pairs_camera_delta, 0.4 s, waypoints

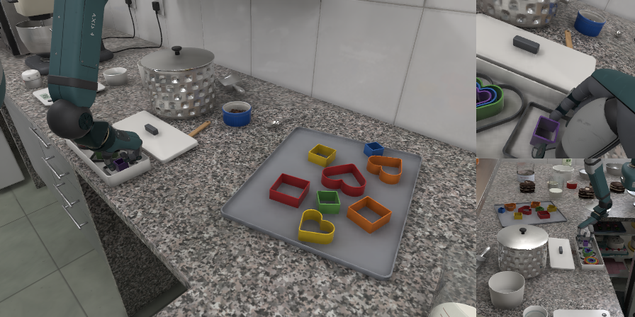R -286 12 844, -28 63 73, 78 -30 56, 20, tips 15 23 124, 15 71 126, 6 44 74. Base. Camera 498, -3 -83 -56

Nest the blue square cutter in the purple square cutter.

position x=+8 y=-28 z=-18 rotation rx=+0.1 ry=+1.0 rz=+0.3 grip=-1 thumb thumb_x=+0 thumb_y=-1 thumb_z=+0 index index_x=+0 index_y=+0 index_z=+0 middle middle_x=+0 middle_y=+0 middle_z=+0
